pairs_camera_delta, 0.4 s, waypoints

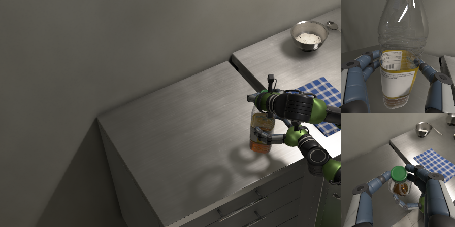R 307 -60 1848, 5 -21 98, 100 -5 -6, 28, tips 0 -22 143, 12 23 146, -12 24 147. L 322 35 1956, -85 -34 40, 52 -65 55, 68, tips 0 43 146, 12 -42 146, -12 -42 147. Camera 1609, -8 -68 -73

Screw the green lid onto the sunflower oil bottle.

R: position x=+0 y=+0 z=+1 rotation rx=-0.1 ry=-0.9 rz=-1.2 grip=+1 thumb thumb_x=+0 thumb_y=-2 thumb_z=+0 index index_x=+0 index_y=+2 index_z=+0 middle middle_x=+0 middle_y=+2 middle_z=+0 | L: position x=+0 y=+1 z=+0 rotation rx=-0.3 ry=-0.4 rz=-0.7 grip=+2 thumb thumb_x=+0 thumb_y=+2 thumb_z=+0 index index_x=+0 index_y=-2 index_z=+0 middle middle_x=+0 middle_y=-2 middle_z=+0
